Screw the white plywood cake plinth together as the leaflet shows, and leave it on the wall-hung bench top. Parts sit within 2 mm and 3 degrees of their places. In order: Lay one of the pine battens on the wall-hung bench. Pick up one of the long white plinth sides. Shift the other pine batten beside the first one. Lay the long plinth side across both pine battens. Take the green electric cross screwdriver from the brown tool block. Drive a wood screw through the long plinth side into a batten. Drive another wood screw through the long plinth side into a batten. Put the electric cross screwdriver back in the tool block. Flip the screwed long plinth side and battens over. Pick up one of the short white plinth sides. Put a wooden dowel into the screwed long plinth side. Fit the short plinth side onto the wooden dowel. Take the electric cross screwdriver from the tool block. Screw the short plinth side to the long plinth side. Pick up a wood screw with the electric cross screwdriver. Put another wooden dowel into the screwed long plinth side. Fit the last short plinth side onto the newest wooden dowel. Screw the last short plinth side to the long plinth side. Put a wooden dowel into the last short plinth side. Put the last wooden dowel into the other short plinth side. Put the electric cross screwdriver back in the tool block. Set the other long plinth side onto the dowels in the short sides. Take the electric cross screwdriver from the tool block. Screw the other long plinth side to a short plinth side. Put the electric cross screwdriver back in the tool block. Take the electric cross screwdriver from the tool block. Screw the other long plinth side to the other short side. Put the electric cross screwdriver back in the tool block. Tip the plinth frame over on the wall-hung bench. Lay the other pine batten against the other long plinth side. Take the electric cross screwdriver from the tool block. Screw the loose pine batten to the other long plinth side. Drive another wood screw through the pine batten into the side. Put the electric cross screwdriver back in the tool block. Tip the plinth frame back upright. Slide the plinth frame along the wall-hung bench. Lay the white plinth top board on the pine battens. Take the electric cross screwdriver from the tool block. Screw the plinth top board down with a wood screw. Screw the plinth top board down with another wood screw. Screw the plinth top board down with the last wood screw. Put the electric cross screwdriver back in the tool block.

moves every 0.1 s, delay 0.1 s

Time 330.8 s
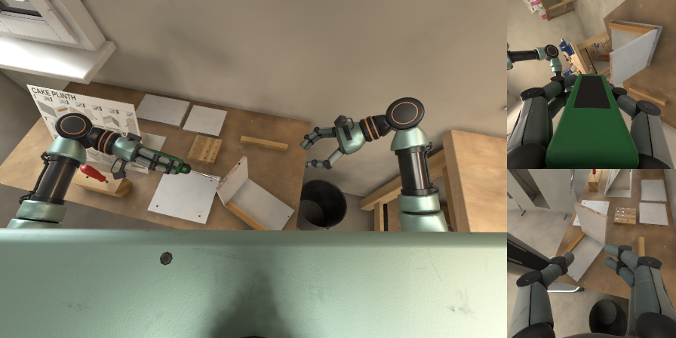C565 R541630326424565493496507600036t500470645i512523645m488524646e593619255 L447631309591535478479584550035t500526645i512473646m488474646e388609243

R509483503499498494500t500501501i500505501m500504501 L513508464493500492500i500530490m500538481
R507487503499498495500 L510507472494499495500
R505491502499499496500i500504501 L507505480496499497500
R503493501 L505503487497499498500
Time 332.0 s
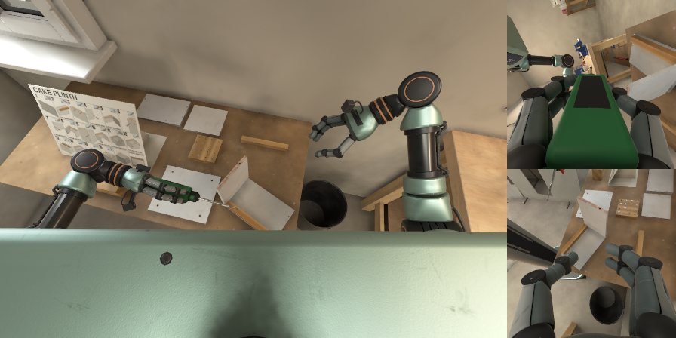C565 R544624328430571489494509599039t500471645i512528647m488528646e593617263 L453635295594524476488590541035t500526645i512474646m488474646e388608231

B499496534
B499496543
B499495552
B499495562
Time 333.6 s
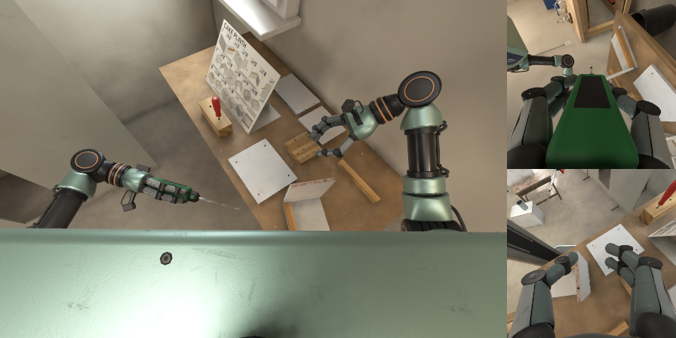C565 R544623328430571489494509599039t500471645i512528647m488528646e594617261 L453635295594524476488590541035t500526645i512474646m488474646e389608234

B499496548
B499496540
B499497531
B499498520
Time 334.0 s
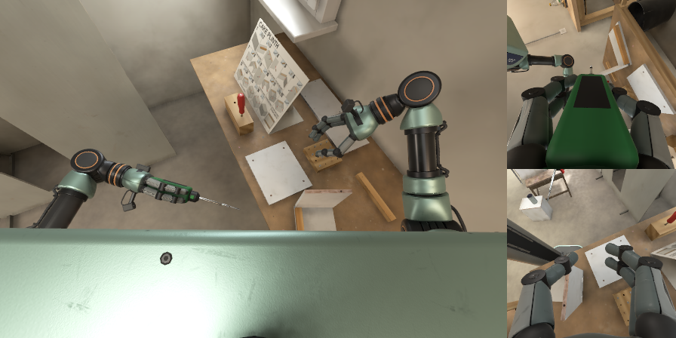C565 R544623328430571489494509599039t500471645i512528647m488528646e594617262 L453635295594524476488591541035t500526645i512474646m488474646e389608232

B499499510
hold
hold
hold
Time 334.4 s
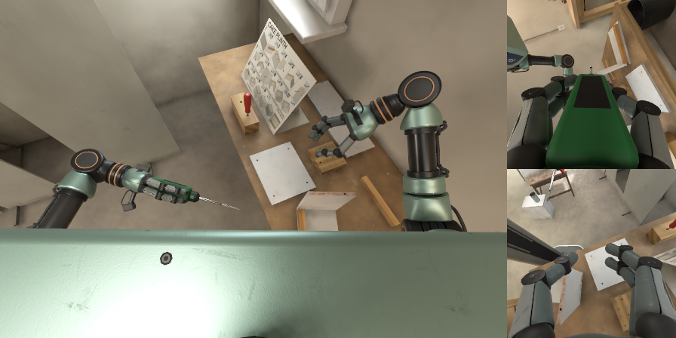C565 R544623328430571489494509599039t500471645i512528647m488528646e593617263 L453635295594524476488590541035t500526645i512474646m488474646e389608231

hold
R500500499 L500500499
R500506498e499507501 L500505499e500507500
R501514498e500516501 L500513499e500515500
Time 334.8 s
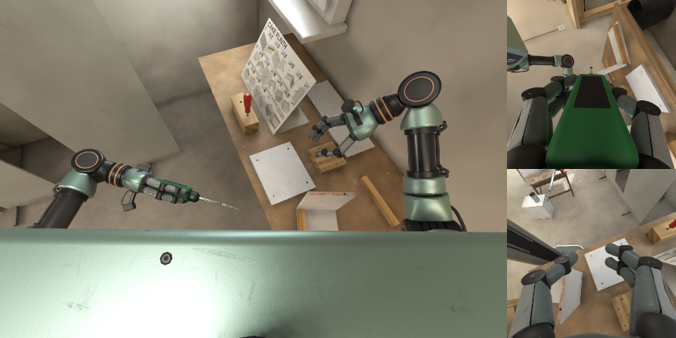C565 R544624328430571489494509599039t500471645i512528647m488528646e593617263 L453635295594524476488590541035t500526645i512474646m488474646e389608231

R501520499e500521501 L501520499e500521500
R500521500e499522501 L501521499e501522500
R500518499e499520501 L500518499e499520500
R500511498e500514501 L500511499e499513500
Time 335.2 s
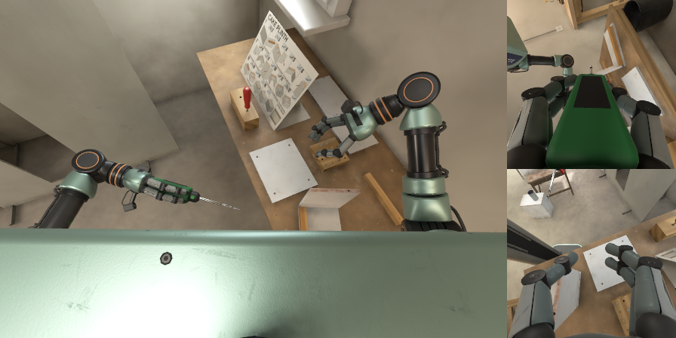C565 R544624328430571489494509599039t500471645i512528647m488528646e593616262 L453635295594524476488591541035t500526645i512474646m488474646e389607231

hold
R501499499
hold
hold
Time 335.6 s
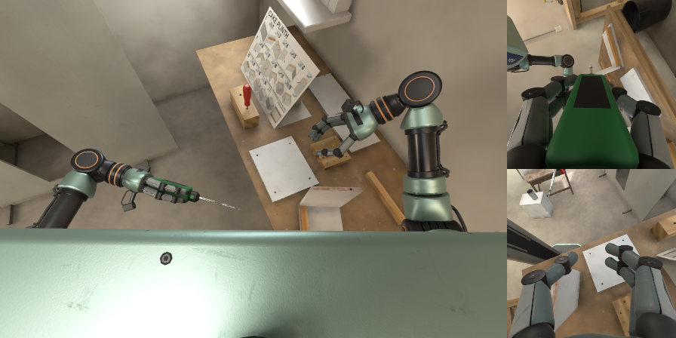C565 R544623328430571489494509599039t500471645i512528647m488528646e594617263 L453635295594524476488591541035t500526645i512474646m488474646e389608231

hold
R505496499502498499500 L502502500499499500500
R512491499505496497500 L505506500498498499500
R520486498507494494500 L508511501496498498500
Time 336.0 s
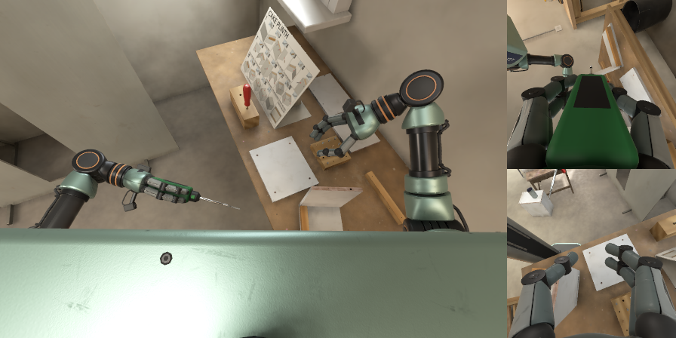C565 R547622328432573490491506599039t500471645i512528647m488528646e596615263 L454636296595523477488591539035t500526645i512474646m488474646e391610231

R526485497509493493500 L510515502495497498500
R533489496510493490500 L512519504495496498500
R538498494509495487500 L513521504494496498500
R537516492507499486500 L513521504493496498500
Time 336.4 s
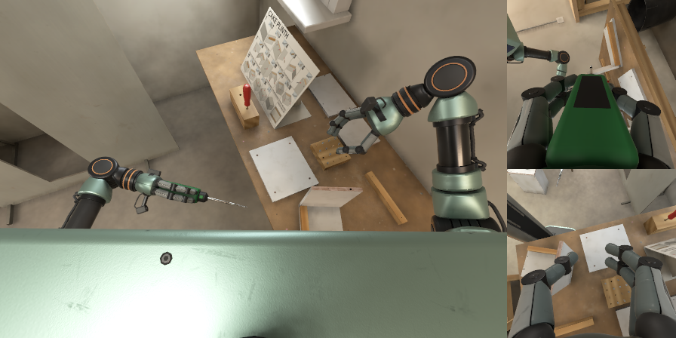C565 R558618327442581494483495598039t500471645i512528647m488528646e605610263 L457643297596518480489594532035t500526645i512474646m488474646e397615231

R535533491505504486500 L513522504493495497500
R531542491504506486500 L513522504493495497500
R531543491504506485500 L513522504493495498500
R532542490504505484500 L513522505494496498500
